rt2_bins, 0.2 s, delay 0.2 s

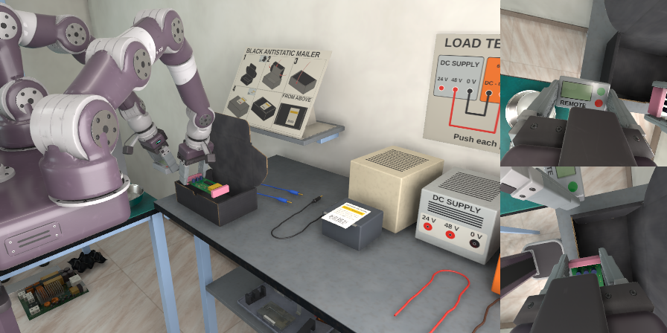R 453 113 117, 0 34 -94, 100 0 0, 57. L 448 261 120, 39 0 -92, -1 -100 0, 89. Base. Camera -124 -809 579, 61 69 -38, 74 -68 -5

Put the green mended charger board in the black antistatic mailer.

0 128 128 128 128 128 128 114 128 128 128 128 128 128 38 125 137 128
